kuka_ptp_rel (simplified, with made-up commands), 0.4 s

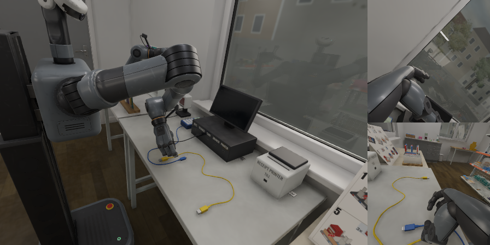R joints 108 64 -119 126 -97 92 26, 389 -243 853, 41 -14 -90, -48 -88 -8, 13, tips 17 26 107, 26 66 108, 6 44 75, -13 41 67. L joints 33 35 6 121 -127 59 -92, 560 75 1212, 35 -93 -9, -94 -35 -5, 96, tips 17 13 122, 29 -106 123, 6 -107 125, -18 -107 121. Torso joints 564. Base. Camera 53 -782 1316, 51 74 -44, 85 -52 9

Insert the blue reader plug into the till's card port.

R: PTP_REL {A1 -5.78, A2 -5.21, A3 -0.78, A4 -6.60, A5 -2.85, A6 -3.24, A7 0.42}
R: GRIP(7.4)
R: SET_thumb({thumb_x -0.4, thumb_y 1.6, thumb_z 0.6})
R: SET_index({index_x -0.3, index_y -1.1, index_z 0.6})
R: SET_middle({middle_x 0.0, middle_y 0.1, middle_z -0.4})
R: SET_ring({ring_x 0.2, ring_y -0.2, ring_z -0.1})
L: PTP_REL {A1 -0.03, A2 0.01, A3 0.01, A4 0.37, A5 -0.16, A6 0.17, A7 0.28}
